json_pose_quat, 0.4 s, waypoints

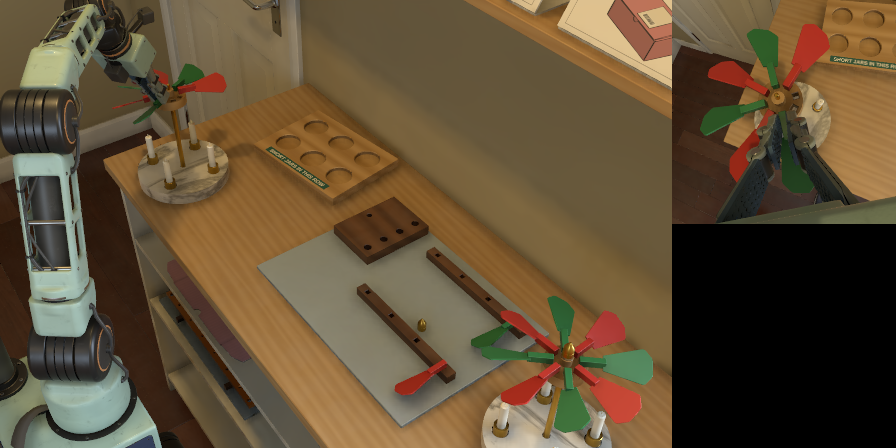R 406 461 1098, 42 25 -87, 55 -84 2, 9. Base. Camera -91 -937 2019, 41 62 -67, 83 -56 -2
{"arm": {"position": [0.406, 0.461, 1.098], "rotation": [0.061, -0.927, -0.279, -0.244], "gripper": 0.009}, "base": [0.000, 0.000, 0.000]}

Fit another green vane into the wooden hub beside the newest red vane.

{"arm": {"position": [0.401, 0.469, 1.098], "rotation": [0.031, -0.956, -0.133, -0.259], "gripper": 0.000}}
